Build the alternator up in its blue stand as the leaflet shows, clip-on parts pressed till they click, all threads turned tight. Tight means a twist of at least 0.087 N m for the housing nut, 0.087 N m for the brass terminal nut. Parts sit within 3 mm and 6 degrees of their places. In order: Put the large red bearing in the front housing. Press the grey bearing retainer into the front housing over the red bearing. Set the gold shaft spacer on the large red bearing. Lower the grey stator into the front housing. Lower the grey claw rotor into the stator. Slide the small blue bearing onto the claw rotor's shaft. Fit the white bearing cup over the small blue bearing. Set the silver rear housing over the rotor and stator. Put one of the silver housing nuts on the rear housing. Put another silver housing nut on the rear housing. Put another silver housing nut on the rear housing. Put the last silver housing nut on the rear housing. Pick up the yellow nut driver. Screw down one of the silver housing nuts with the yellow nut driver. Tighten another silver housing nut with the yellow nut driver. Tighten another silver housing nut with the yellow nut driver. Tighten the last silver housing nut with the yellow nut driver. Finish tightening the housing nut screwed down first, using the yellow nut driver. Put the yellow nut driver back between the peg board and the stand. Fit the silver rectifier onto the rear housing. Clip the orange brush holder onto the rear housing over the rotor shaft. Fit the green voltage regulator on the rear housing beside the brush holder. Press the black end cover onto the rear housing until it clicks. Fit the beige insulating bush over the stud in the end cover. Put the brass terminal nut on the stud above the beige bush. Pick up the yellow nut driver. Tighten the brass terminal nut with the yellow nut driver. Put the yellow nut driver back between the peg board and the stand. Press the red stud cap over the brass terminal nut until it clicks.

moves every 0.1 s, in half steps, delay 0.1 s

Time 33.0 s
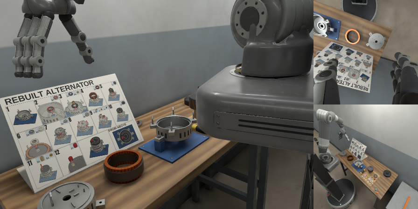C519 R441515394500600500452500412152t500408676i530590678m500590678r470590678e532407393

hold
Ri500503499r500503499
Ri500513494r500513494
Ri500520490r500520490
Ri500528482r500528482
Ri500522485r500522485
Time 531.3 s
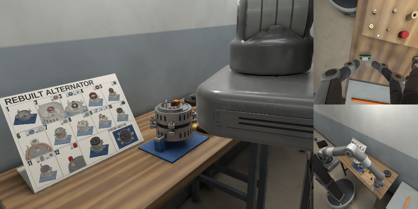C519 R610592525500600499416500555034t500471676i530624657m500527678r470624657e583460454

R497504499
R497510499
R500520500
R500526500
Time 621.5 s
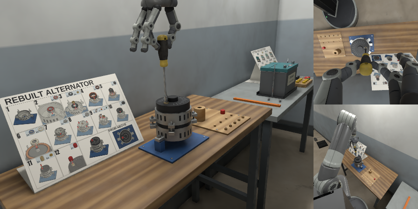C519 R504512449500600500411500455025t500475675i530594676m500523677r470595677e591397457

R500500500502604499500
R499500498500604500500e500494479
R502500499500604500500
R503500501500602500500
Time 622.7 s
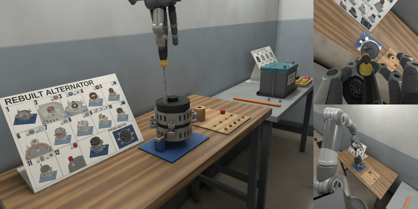C519 R504512449500600500529500596025t500475675i530595676m500523677r470595677e590394440

R500500500500602500500e497498478
R500500500501602502500
R501500502501602502500
R500500500500604500500
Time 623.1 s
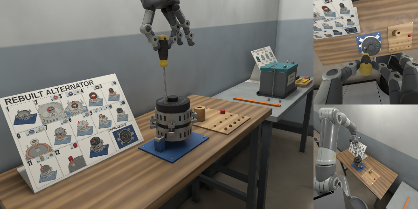C519 R504512449500600500589500546025t500475675i530595676m500523677r470595677e589393433

R499500498500600500500
R500500500500588500500
R501500502502570499500
R500500500502538499500e496506476
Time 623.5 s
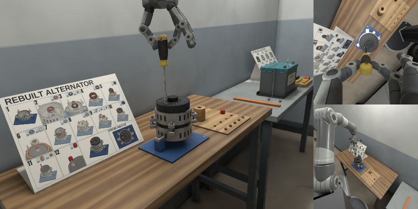C519 R504512449500600500594500465025t500475675i530595676m500523677r470595677e587395425

hold
hold
hold
hold
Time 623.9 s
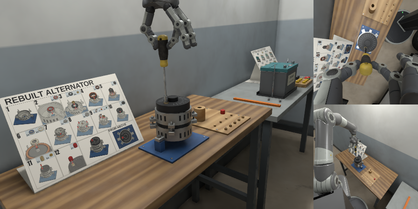C519 R504512449501600500590500456025t500475675i530595676m500523677r470595677e587395423

hold
Rt500526489m500458477
R500500500500498500500t500511496m500481493e499500490
R500500500500496500500t500499500m500500501e498502486
R500500500500490500500t500498500m500501500e499502492
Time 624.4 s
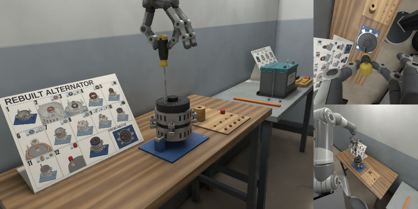C519 R504511449501600500590500457026t500474675i530595676m500524677r470595677e587395422

R500500500500466500500t500497500m500503500e501498504
R500502500500440500500t500497500m500503500
R501502502498418501500t500494500i500513494m500506500r500512493
R501500502498402501500i500520489r500519490
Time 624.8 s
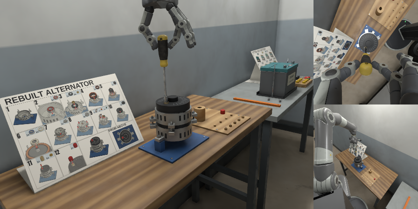C519 R504512449501600500598499481032t500471675i530595676m500527678r470595677e587395423

R500498500500398500500i500517490r500523485
R500498500500396500500i500516489r500516489
R500500500498396501500i500512491r500510492
R500500500498396501500i500510492r500508493
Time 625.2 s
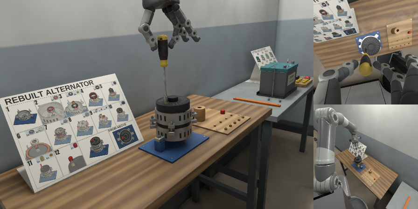C519 R504512449500600500582499557041t500467675i530614665m500531678r470615665e588394429

R500500500500396500500r500509492e507498535
R500500500500398500500r500505496
R500500500498398501500r500505496
R500500500498396501500i500501499
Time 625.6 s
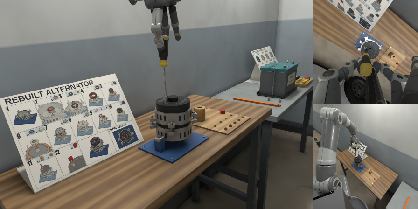C519 R504512449500600501515499599042t500466675i530624658m500531678r470621660e589393437

R500500500500396500500
R500500500500396500500
R500500500500396500500r500502498
R503500501500398500500e505506534
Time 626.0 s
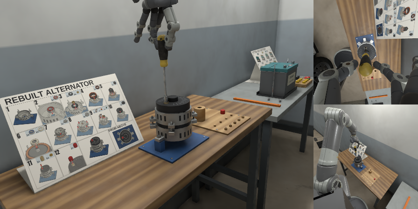C519 R504512449500600500438500578042t500466675i530625657m500531678r470623658e590394443

R502500499500398500500
R500500500499396498500
R500500500499396498500
R500500500500398500500
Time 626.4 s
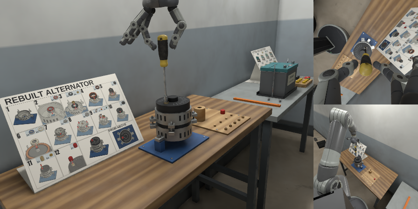C519 R504512449500600500400500498042t500466675i530625657m500531678r470623659e591395451

R500498500500396500500
R500500500500396500500e502510533
R500500500500398500500
R501500502500402500500
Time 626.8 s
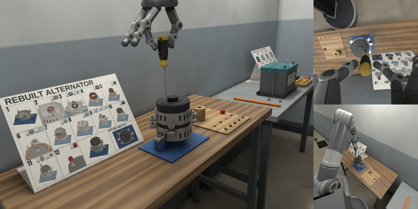C519 R504512449500600500426500433042t500466675i530625657m500531678r470623659e592397456

R500500500500402500500
R499500498499400498500
R500500500499402498500
R500500500500402500500
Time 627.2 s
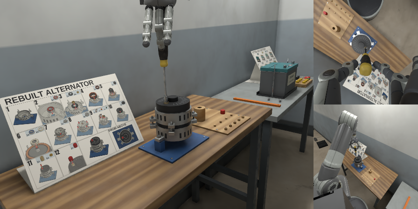C519 R504511449500600500504500400042t500466675i530625657m500531678r470623659e592399462

R500500500500402500500e503514528
R500500500500402500500
R498500501500410500500e502518531
R500502500500424500500
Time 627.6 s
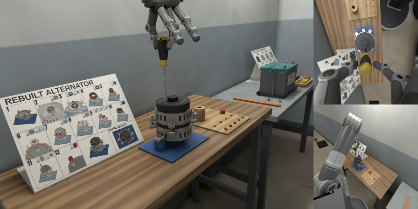C519 R504511449500600500566500425042t500466675i530625657m500531678r470623659e592401467

R500500500500450500500
R501500497500480500500
hold
hold
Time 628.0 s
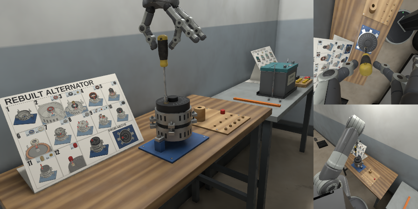C519 R504512449500600500590500456042t500466675i530625657m500531678r470623659e592404470

Rr500502498
R500498500t500508500m500491500
R500496500500502500500t500511500m500489500
R500498500500504500500t500511500m500490500
R500500500500510500500t500507498i500498502m500489496r500501499
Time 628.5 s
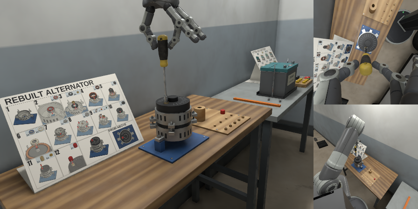C519 R504511449500600500590500455031t500471675i530625657m500526678r470622659e593403470

R500500500500532500500t500517493i500494505m500471487r500498501
R500500500500558500500t500528487i500493506m500455475r500495504
R502500499500578500500t500530486i500492506m500454474r500493506
R500498500500592500500t500531485i500492506m500453473r500494504
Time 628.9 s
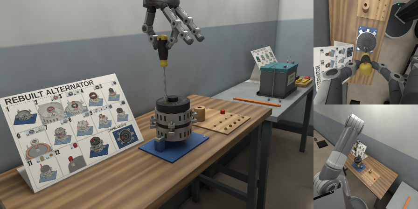C519 R504511449500600500575500434026t500474675i530620660m500523677r470617664e592402468

R500498500500598500500i500492506r500495503e499490484
R500498500500600500500t500531486i500492505r500496503
R500498500500602500500i500492505r500493505
R500498500500602500500i500492505r500493504
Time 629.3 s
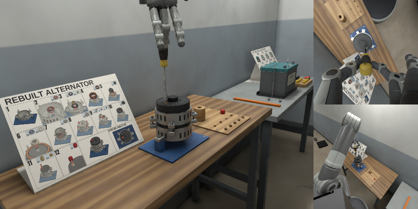C519 R504511449500600500510500401025t500475675i530611667m500523677r470610669e592400464

R502498499500602500500i500492505r500499501
R503498501502602499500i500492505r500502499e501490479
R500498500502602499500i500492504r500499500
R500498500500602500500i500494503r500499500
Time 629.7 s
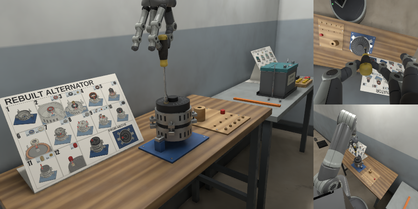C519 R504511449500600500436500424025t500475675i530602673m500523677r470607671e592397458

R500498500500600500500r500501499
R502498499500600500500
R502498499500602500500
R502498499500602500500
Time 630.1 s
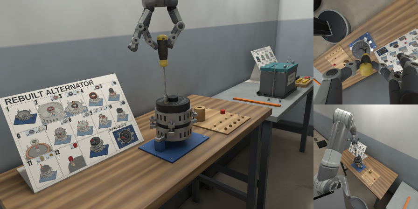C519 R504511449500600500400500492025t500475675i530596676m500523677r470602674e591395452

R500498500500602500500e497494478
R500498500500602500500
R500498500500602500500
R501498497500602500500
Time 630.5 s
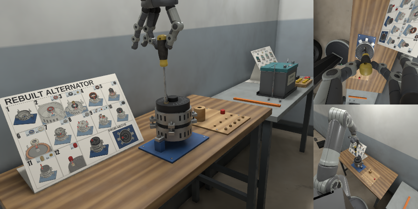C519 R504511449500600500425500566025t500475675i530596676m500523677r470603673e591394446

R501498497500600500500
R500498500500600500500e497500478
R500498500500602500500
R500498500500602500500
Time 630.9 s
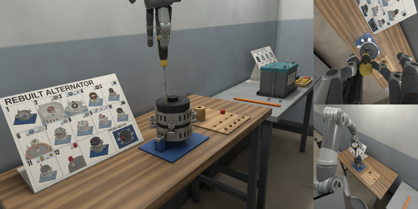C519 R504511449500600500495500600025t500475675i530596676m500523677r470603673e590393440

R499498498500602500500
R500498500500602500500
R500498500500600500500e496500476
R500498500500600500500
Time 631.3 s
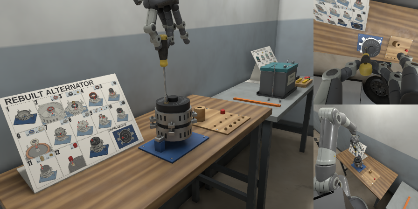C519 R504511449500600500568500573025t500475675i530596676m500523677r470603673e589394433

R502500499500602500500
R501500497500600500500
R500498500500588500500
R501498502502570499500e499502484
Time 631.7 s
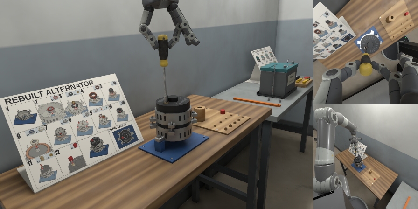C519 R504511449500600500600500503025t500475675i530596676m500523677r470603673e588394427

R501500502502540499500
hold
hold
R500498500500516500500
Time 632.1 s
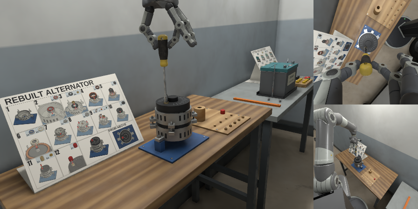C519 R504511449501600500595500469025t500475675i530596676m500523677r470603673e587395424

R500498500500528500500e498504473
R499500498501520502500
hold
R501498502500500500500
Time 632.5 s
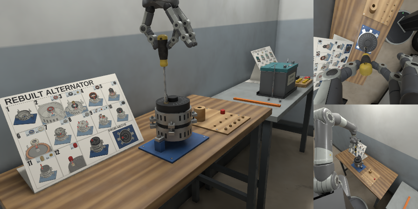C519 R504511449500600500590500456025t500475675i530596676m500523677r470603673e587395421

hold
hold
Rt500523490i500499500m500463482r500504498e499502492
R502500499500498500500t500508498m500486496r500501499
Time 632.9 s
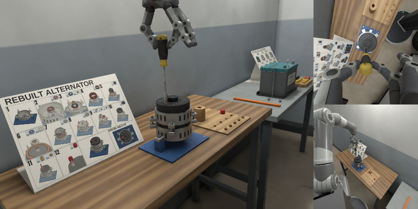C519 R504511449500600500590500456025t500475675i530596676m500523677r470603673e586396420

R500500500500496500500t500499500i500501500m500501500r500500499e499502490
R501500502500490500500t500498500i500501500m500502500r500499501e499502490
R500498500500466500500t500497500m500503500r500496503
R500498500501440502500t500496500m500503500r500498502
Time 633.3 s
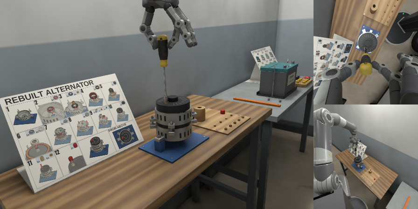C519 R504511449501600500593499463030t500473675i530596676m500526678r470604673e586396420

R500500500501416502500t500494500i500514492m500506500r500510493
R502500499500400500500i500520488m500505500r500510494
R500500500500394500500i500522486m500503500r500516489
R500500500500394500500i500516489
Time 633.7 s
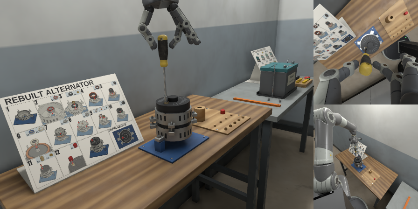C519 R504511449500600500598500520040t500468675i530607670m500531678r470609670e587395424

R500500500499394498500i500510492
R500500500499394498500r500505496e506496538
R500500500498394501500t500499501i500503497r500505496
R500498500498394501500i500504496r500505496
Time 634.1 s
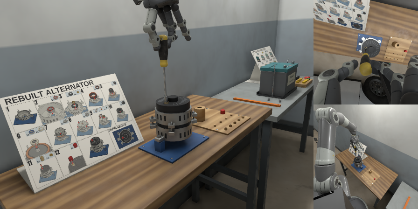C519 R504511449500600501551499586042t500466675i530622660m500532678r470617664e588394431

R500498500500394500500r500505495
R500500500500394500500r500504496
R500500500500396500500r500504496
R501500502500394500500i500505496r500503497
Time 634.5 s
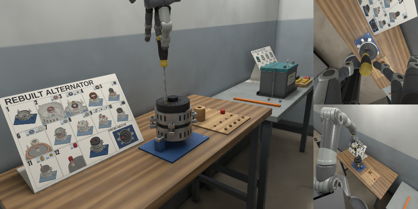C519 R504511449500600500470500595043t500465676i530622660m500532678r470620661e589393438

R503500501499394498500
R502500499499394498500i500503497e504506537
R500500500498398501500r500503497
R501500502498400501500r500503497
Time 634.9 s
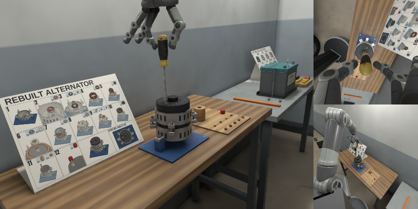C519 R504511449500600500409500542043t500465676i530625656m500532678r470619662e590394445

R500500500500400500500r500506494
R499500498500400500500
R500500500500398500500
R501500502500398500500
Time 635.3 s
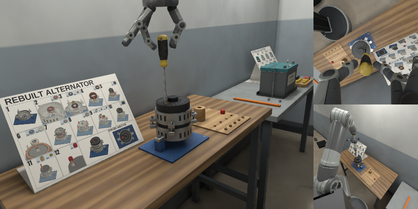C519 R504511449500600500406500465043t500465676i530625656m500532678r470618663e591395451

R500500500500400500500
R499500498502400499500e501510529
R500500500502400499500
R501500502500400500500
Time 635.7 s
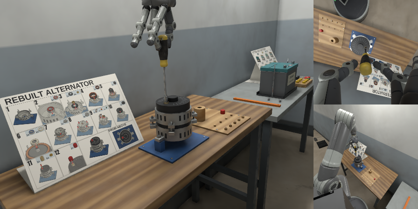C519 R504511449500600500469500405043t500465676i530625656m500532678r470619662e592397458

R500500500499400498500
R500500500499400498500
R497500499500400500500
R500502500500400500500e505524547
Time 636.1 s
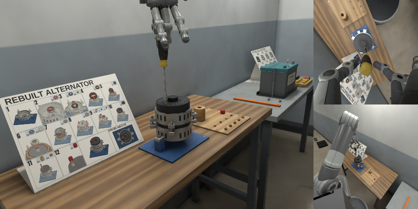C519 R504511449500600500537500407043t500465676i530625656m500532678r470619662e592399462

R502500499500404500500e504536564
R501500502498418501500
R500500500500440500500
R499500496500470500500
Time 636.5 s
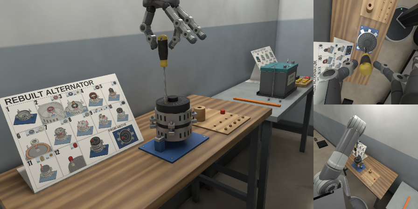C519 R504511449500600500589500455043t500465676i530625656m500532678r470619662e593404472

hold
R501500502
hold
hold
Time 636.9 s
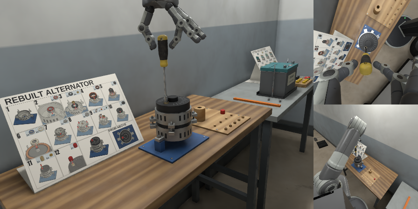C519 R504511449500600500595500467043t500465676i530625656m500532678r470619662e593405473

hold
hold
R500500500
hold
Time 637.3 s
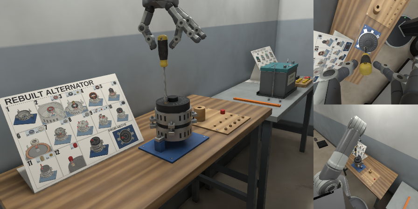C519 R504511449500600500594500467043t500465676i530625656m500532678r470619662e593405473

hold
Rt500507500m500494500
R501500497500502500500t500513500m500488500
R501500497500504500500t500505500i500499501m500496500
R500500500500510500500t500509497i500497503m500487496r500504496
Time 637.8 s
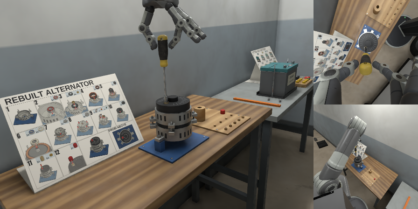C519 R504511449500600500594500466034t500470676i530625656m500527678r470619662e593405473

R500500500500532500500t500520492i500493506m500470487r500501499
R500500500500558500500t500531485i500493506m500454475r500498502e500496494
R500498500500578500500t500532485i500492506m500454474r500495504
R500498500500592500500t500532485i500492506m500454474r500494504
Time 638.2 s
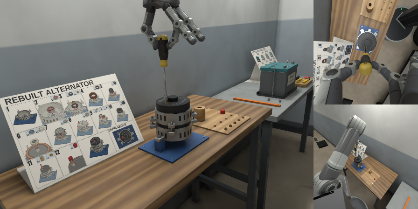C519 R504512448500600500583500444026t500474675i530620661m500523677r470616664e592404472

R500498500502596499500i500492506r500494504
R500498500502596499500i500492505r500495503e500488481
R500498500501598502500i500492505r500493504
R501498502500600500500i500492505r500493504
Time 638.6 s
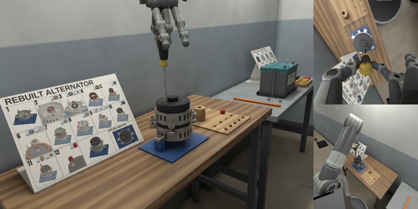C519 R504512448500600500524500403025t500475675i530611668m500523677r470610669e592402467

R503498501500602500500i500492505r500493504
R500498500502602499500i500492504r500493503
R500498500502602499500e499490477
R500498500500602500500i500496502r500495502
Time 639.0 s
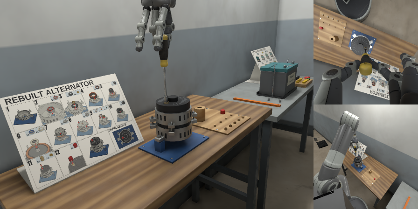C519 R504512449500600500447500415025t500475675i530601674m500523677r470601673e592399461

R502498499500602500500i500496502r500496502
R502498499500602500500
R501498497500600500500
R502498499500602500500e499494477
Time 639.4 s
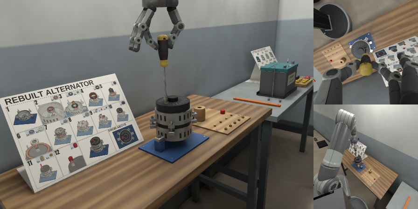C519 R504512449500600500402500479025t500475675i530596676m500523677r470596676e592396456

R502498499499602498500
R503498501499602498500
R500498500500600500500
R499498498500602500500
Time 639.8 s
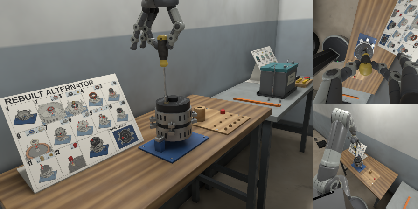C519 R504512449500600500417500555025t500475675i530595676m500523677r470595676e591395450

R501498497500602500500e494496477
R502498499500600500500
R500498500500602500500
R499498498498602501500
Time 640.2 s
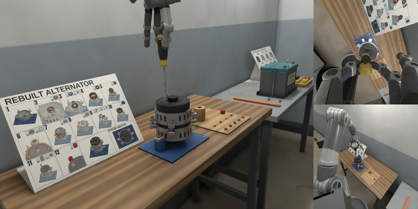C519 R504511449500600501481499598025t500475675i530595676m500523677r470595676e591394444

R499498498498602501500
R500498500500600500500e497500478
R500498500500600500500
R500498500500602500500
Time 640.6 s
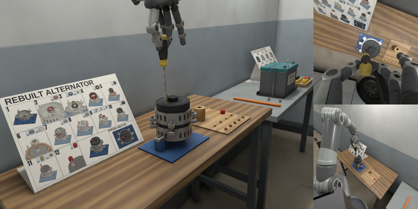C519 R504511449500600500557500582025t500475675i530595676m500523677r470595676e589393438

R499498498500602500500
R499498498500600500500
R500498500501590502500
R501498502501572502500e499498485
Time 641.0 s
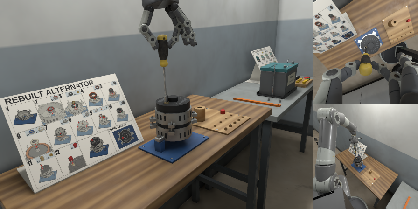C519 R504511448501600500599499517025t500475675i530595676m500523677r470595676e588394431

R503498501500544500500
R500500500
hold
hold
